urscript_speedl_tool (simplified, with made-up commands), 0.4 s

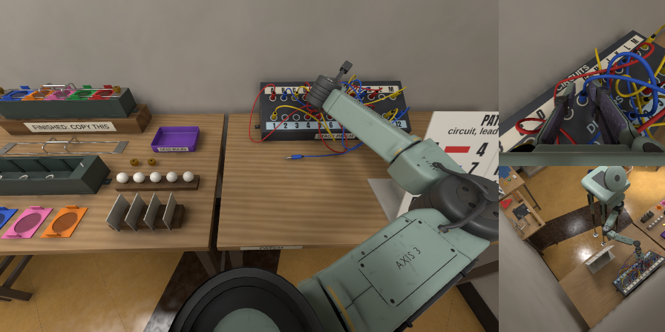R 310 315 688, 47 31 82, 76 32 -56, 22. Base. Head -2 47. Camera 1311, 0 73 68, 100 0 0

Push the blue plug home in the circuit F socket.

speedl(in_tool([0.014, -0.002, -0.003, 0.00, 0.00, -0.01]), a=5)
rq_move(209)
set_base([0.000, 0.000, 0.000])
set_head([0.00, 0.00])
